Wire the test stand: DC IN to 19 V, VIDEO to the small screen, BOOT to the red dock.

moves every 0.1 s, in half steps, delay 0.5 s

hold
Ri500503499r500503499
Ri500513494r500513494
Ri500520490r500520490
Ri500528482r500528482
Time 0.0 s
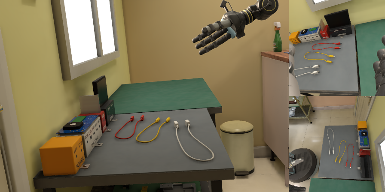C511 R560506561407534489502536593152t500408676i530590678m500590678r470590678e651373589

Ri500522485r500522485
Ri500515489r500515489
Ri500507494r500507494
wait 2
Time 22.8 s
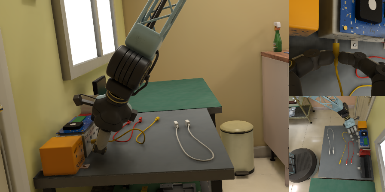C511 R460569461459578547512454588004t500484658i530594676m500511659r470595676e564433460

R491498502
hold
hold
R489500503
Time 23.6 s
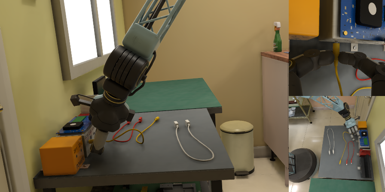C511 R459569461459578547512454588004t500484657i530594676m500512659r470595676e563435461

hold
R496498501
R499498502
R502500501
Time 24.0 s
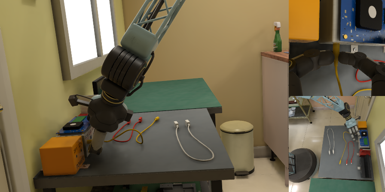C511 R457569461459578547512454588004t500484657i530594676m500512659r470595676e563436461

R502500501
hold
R502500501
hold
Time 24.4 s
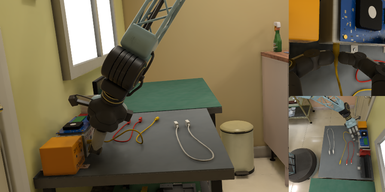C511 R457569461458578547512454588004t500484657i530594676m500511659r470595676e563436461

hold
Rt500507496m500488494
Rt500499500m500499500
Rm500501500
hold
Rt500499499
Rm500500499
Rt500496499m500503499
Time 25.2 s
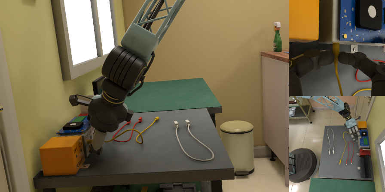C511 R458569461458578547512454588004t500484658i530594676m500511659r470595676e563435461

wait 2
Rt500500501i500513494m500502501r500512494
Rt500502501i500517491r500520489
Ri500520488r500520488
Ri500516489r500516489
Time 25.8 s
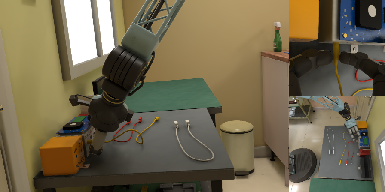C511 R458569461458578547512454588011t500480657i530594676m500515659r470595676e563435461

Ri500514490r500511491
Ri500509493r500508494
R504488499500502500500t500497500i500505495m500504500
R512466495500506500500
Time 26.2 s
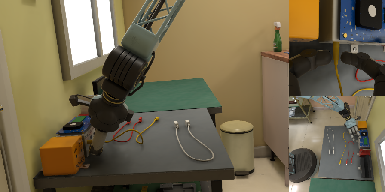C511 R458569461458578547512454588014t500479658i530604672m500517660r470605671e563435461

R520458504497514503500i500502498m500503500r500501499
R527468523496526507500e508464494
R532484541496536507500
R533490543496538507500
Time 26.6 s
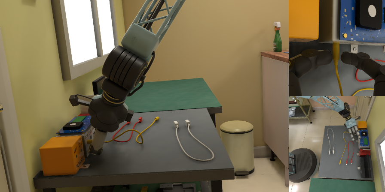C511 R458569461458578547512454588013t500480658i530623659m500517660r470623658e563435461

R533494543496538507500
R533494545496538507500
R531494545498538508500
R529496544498538508500
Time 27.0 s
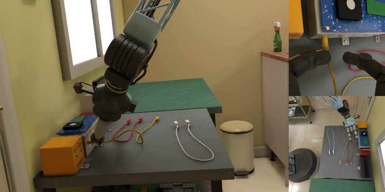C511 R462562463461578550523456587019t500478658i530625657m500520660r470624657e564428460

R529498542496538507500
R529498544496538507500
R530498546496538507500
R532500547496538507500e499492516
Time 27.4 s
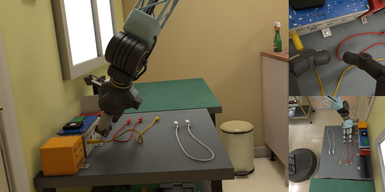C511 R470560473473578557552462577020t500477658i530625657m500520660r470624657e564425462

R531500545495538509500
R529500544495538509500
R528500546496538507500
R529500548496538507500
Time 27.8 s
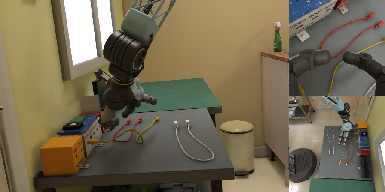C511 R477560483485578561573468560020t500477658i530625657m500520660r470624657e564424466

R530502546496538507500
R530502546496538507500
R530504546496538507500
R529504548496538507500
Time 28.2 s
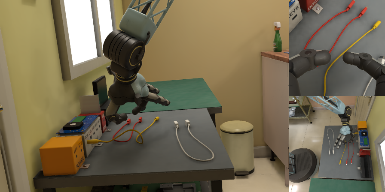C511 R483560492496580560589475538020t500477658i530625657m500520660r470624657e563422470

R529504548496538507500
R529504550495538509500
R529508548495536509500
R530510546496534507500e498496556
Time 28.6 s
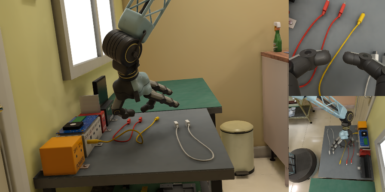C511 R490561502508582557598482512020t500477658i530625657m500520660r470624657e562421477

R525512541496528505500e498500556
R519512535497518503500
R515512521498510501500
hold
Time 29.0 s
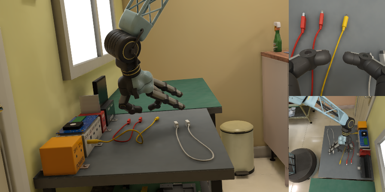C511 R496562511517584552598487488020t500477658i530625657m500520660r470624657e562419486

hold
hold
R506514516495492503500
R511528533490484505500
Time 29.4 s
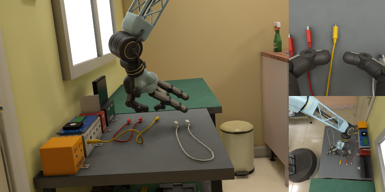C511 R502564520523586545594491468020t500477658i530625657m500520660r470624657e561418496

R514538544488484507500
R513540541490488505500
R509538526495492503500
R504530514
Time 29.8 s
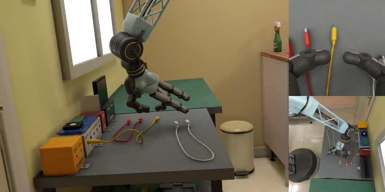C511 R502565521523587544594491467020t500477658i530625657m500520660r470624657e561419497

R501518504
R501506502
hold
hold
